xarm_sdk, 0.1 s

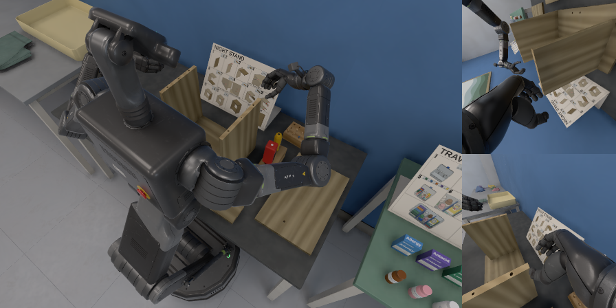R 494 -39 353, -44 47 -76, 67 74 7, 42, tips 15 18 124, 21 75 125, 4 75 125, -12 76 122, -27 78 109. L 330 401 364, 89 1 -45, 5 99 13, 34, tips 15 -22 125, 21 -71 126, 4 -71 126, -13 -72 122, -27 -73 110. Base. Camera -192 -423 1050, 44 36 -83, 63 -77 0
right.set_servo_cartesian([494.0, -38.9, 353.2, 175.1, -40.0, 140.7])
right.set_gripper_position(374)
right.move_thumb(14.8, 18.1, 123.8)
right.move_index(21.0, 75.2, 125.2)
right.move_middle(3.7, 75.5, 125.0)
right.move_ring(-12.5, 75.6, 121.8)
right.move_little(-27.2, 77.8, 109.4)
left.set_servo_cartesian([329.8, 401.1, 363.9, 163.3, 62.1, 162.0])
left.set_gripper_position(302)
left.move_thumb(15.4, -22.0, 124.5)
left.move_index(20.9, -71.4, 126.0)
left.move_middle(3.9, -71.0, 125.8)
left.move_ring(-12.9, -71.8, 121.7)
left.move_little(-27.5, -73.3, 109.7)
base.move(0.0, 0.0, 0.0)

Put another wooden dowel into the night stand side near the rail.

right.set_servo_cartesian([527.2, -38.1, 339.3, 177.9, -44.1, 129.2])
right.set_gripper_position(376)
right.move_thumb(14.6, 17.9, 123.8)
right.move_index(20.9, 75.3, 125.2)
right.move_ring(-12.4, 75.7, 121.8)
right.move_little(-27.2, 77.9, 109.4)
left.move_thumb(15.3, -22.4, 124.5)
left.move_index(20.9, -71.5, 125.9)
left.move_middle(4.0, -71.1, 125.7)
left.move_ring(-13.1, -71.4, 121.6)
left.move_little(-27.5, -73.4, 109.7)
base.move(0.2, 0.0, 0.0)
